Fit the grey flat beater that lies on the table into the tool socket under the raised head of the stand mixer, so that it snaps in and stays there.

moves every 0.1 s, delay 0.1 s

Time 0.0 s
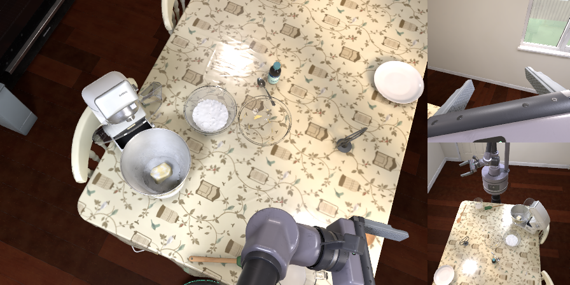C569 R589670256594531484493472404110e493608206

hold
R500501500
R500505500e500505500
R500510500e500510500
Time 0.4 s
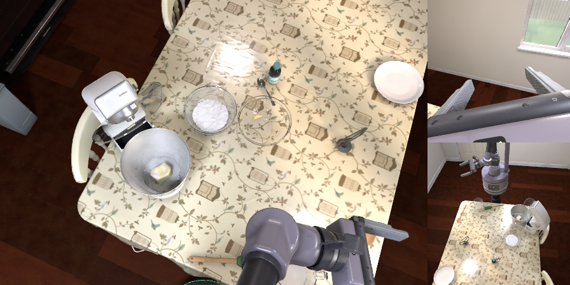C569 R589671256594531484493472404110e493608206

R500514500e500515499
R500518500e500518500
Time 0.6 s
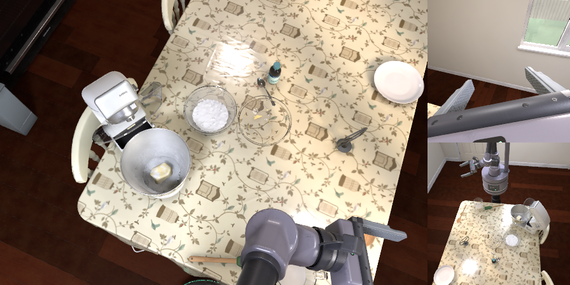C569 R589673256594531484493472404110e493610206

R500522500e501520501
R500525500e501520503
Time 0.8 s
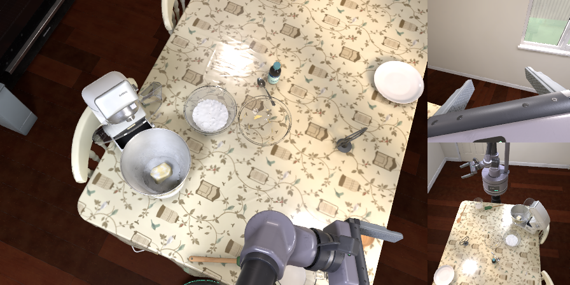C569 R589677256594531484493472404110e493614206

R500523500e501520501
R500521500e500520500
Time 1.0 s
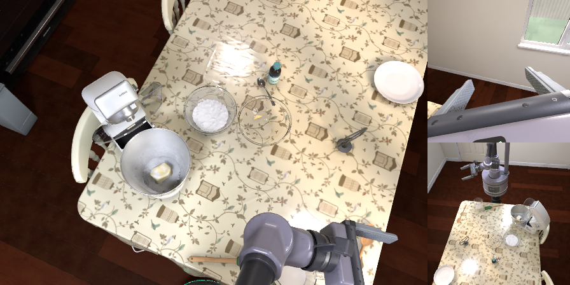C569 R589682256594531484493472404110e493619207

R500520500e500520500
R500519500e500520499
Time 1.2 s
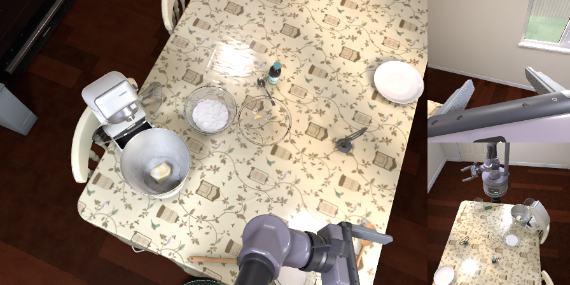C569 R589687256594531484493472404110e493623207

R500519500e500520499
R500520500e500520500
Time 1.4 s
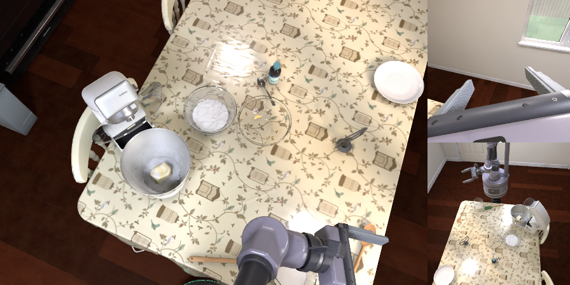C569 R589692256594531484493472404110e493628207

R500520500e500520500
R500519500e500520499
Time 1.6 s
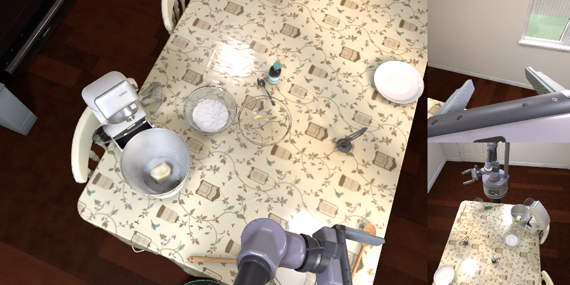C569 R589696256594531484493472404110e493632207

R500520500e500520500
R500520500e500520500
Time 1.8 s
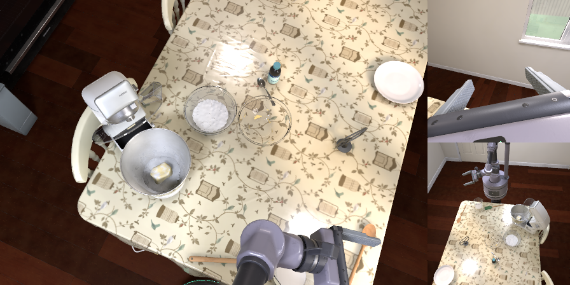C569 R589700256594531484493472404110e493637207

R500520500e500520500
R500519500e500520500
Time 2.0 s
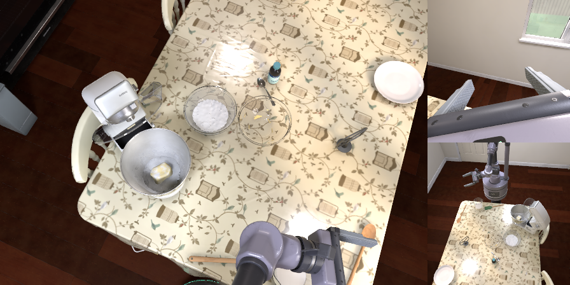C569 R589705256594531484493472404110e493641207

R500520500e500520500
R500521500e500520500
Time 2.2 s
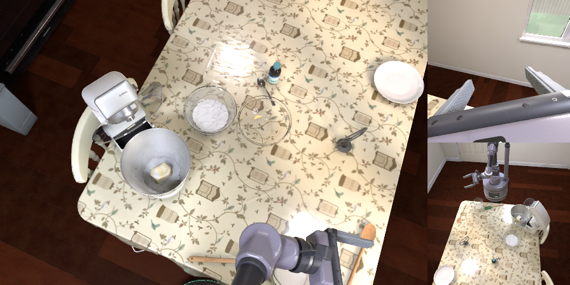C569 R589709256594531484493472404110e493645207

R500520500e500520500
R500519500e500520500
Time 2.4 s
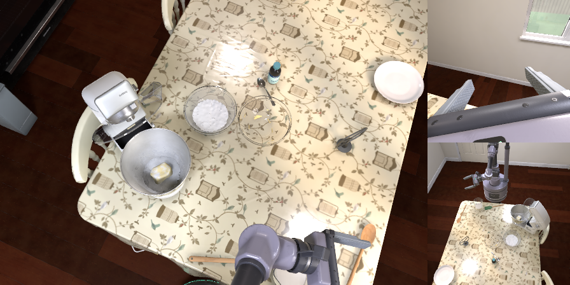C569 R589714256594531484493472404110e493650207

R500519500e500520499
R500520500e500520500
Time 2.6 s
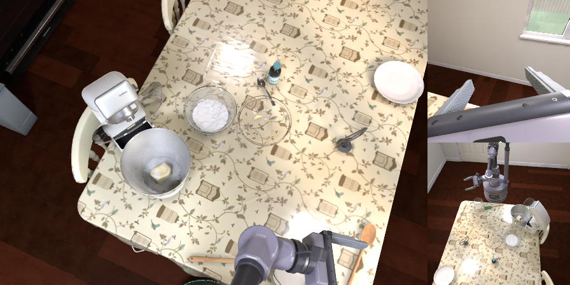C569 R589718256594531484493472404110e493654207

R500519500e500520500
R500519500e500520500
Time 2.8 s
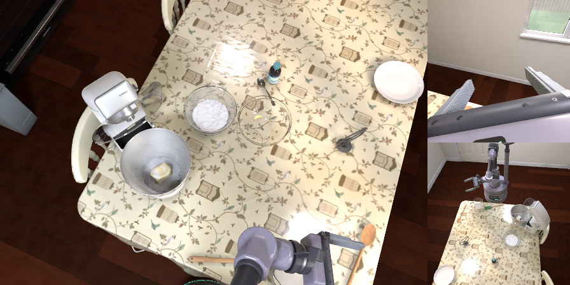C569 R589723256594531484493472404110e493659207

R500519500e500520499
R500517500e499520498
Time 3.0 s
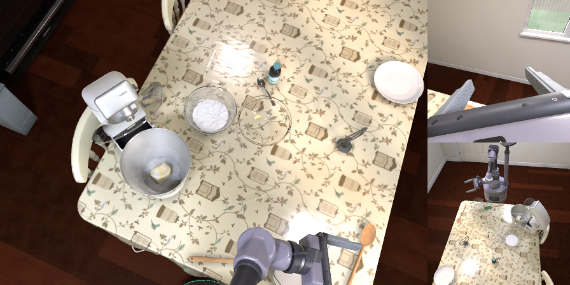C569 R589727256594531484493472404110e493663207

R500513500e498519497
R500508500e499512498
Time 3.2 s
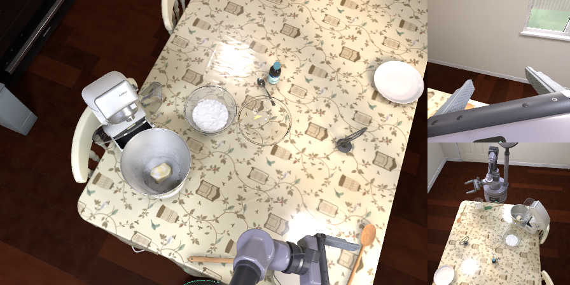C569 R589731256594531484493472404110e493668207

Re500504500
hold
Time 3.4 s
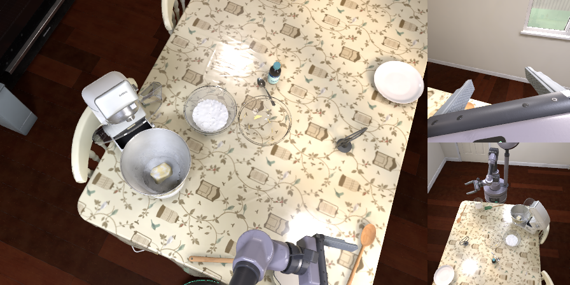C569 R589733256594531484493472404110e493671206

hold
hold
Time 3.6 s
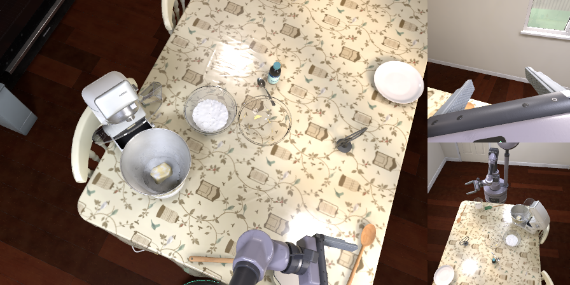C569 R589733256594531484493472404110e493671206

R501506506506502500500
R502511514512504500500
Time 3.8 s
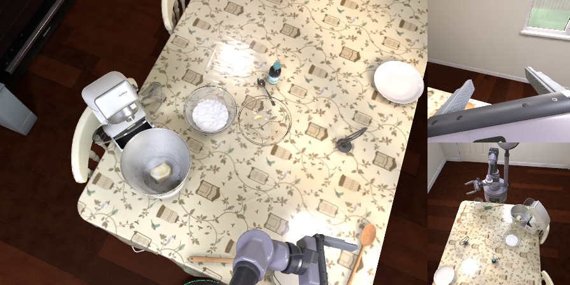C569 R589733256594531484493472404110e493671206

R503515521518506501500
R504518525523507501500
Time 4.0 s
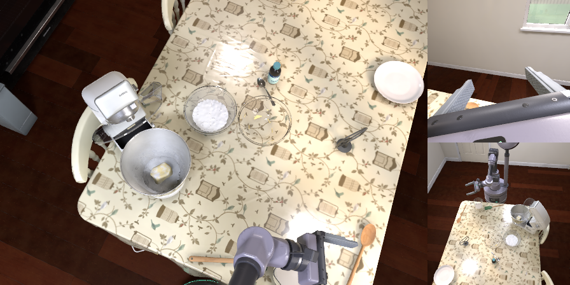C569 R589735259593533484490481402110e495671210

R504521529527508501500
R503522532529509502500
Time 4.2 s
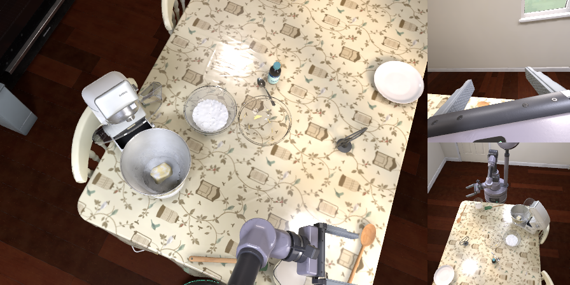C569 R590739264592536485484498401110e497671215

R503522532529509503500
R502521532529509503500
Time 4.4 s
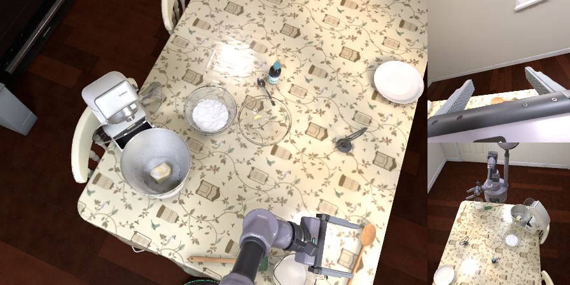C569 R591744271590540486477519405110e500672221

R502521532529509503500
R502521532529509503500
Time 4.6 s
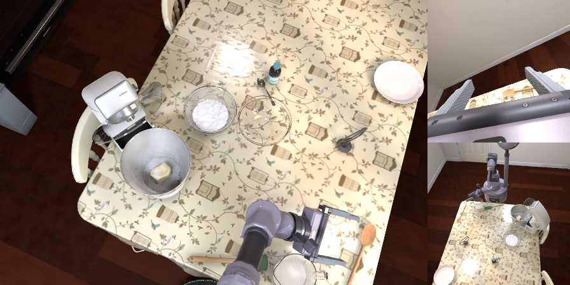C569 R591748278589545489469539413110e502673226

R502521531530509504500
R501521531530509504500
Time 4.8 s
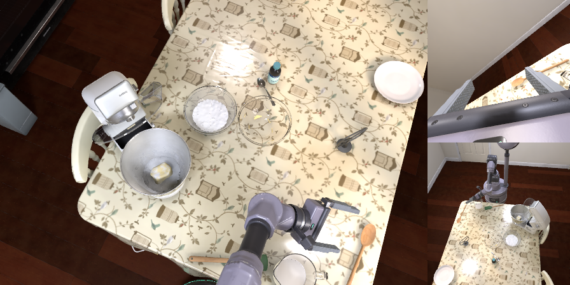C569 R592752283587548491464552423110e504675231

R501520531529509504500
R502520532528509505500
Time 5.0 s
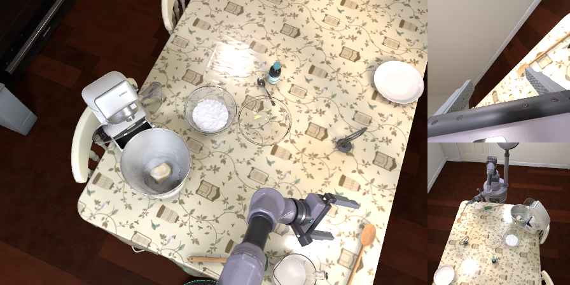C569 R592758292585552497455570444110e506677235

R502519531528508505500
R503518531527508504500
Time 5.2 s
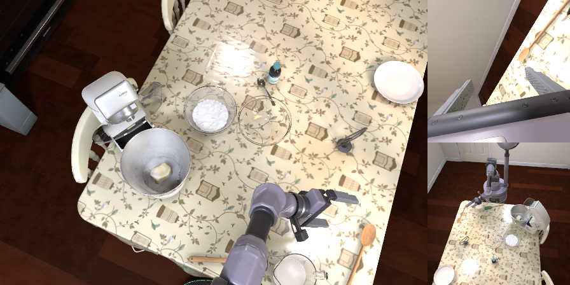C569 R593761297584554501451577459110e508678239

R503518530526508505500
R503518529526508505500
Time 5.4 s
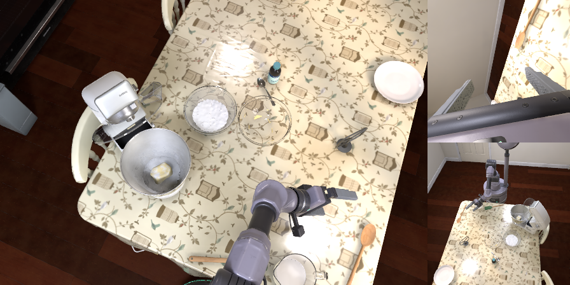C569 R593765304582556507446582479110e510680242

R504517528525508505500
R504518528524508505500
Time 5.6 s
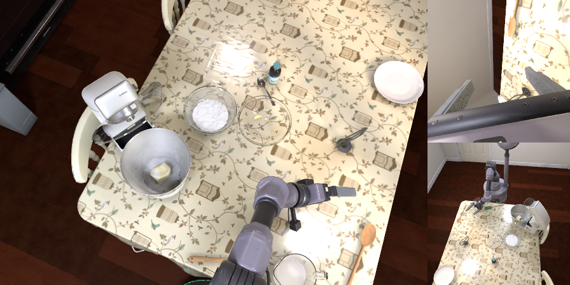C569 R594769311581557512442582499110e512683246

R505517528523507505500
R506516528523507505500
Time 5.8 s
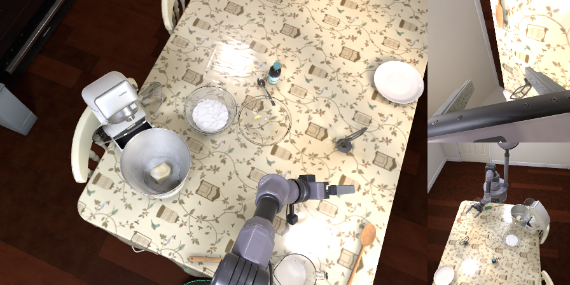C569 R595774318580558518440576523110e514685250

R506517528523507505500
R507518528522507505500
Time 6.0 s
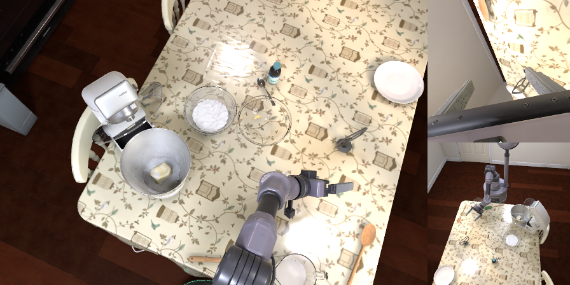C569 R596778324579557523439569539110e516688254

R508518528522508505500
R509518529523508505500
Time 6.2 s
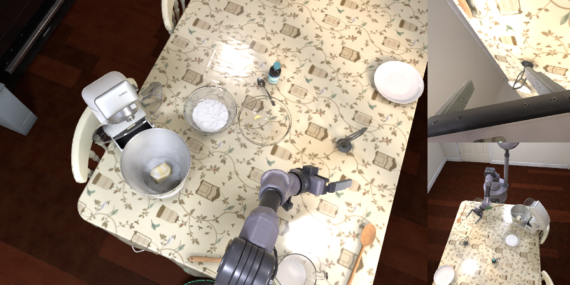C569 R598782331578556528439558554110e518692258

R510519531524508506500
R512520532524509506500
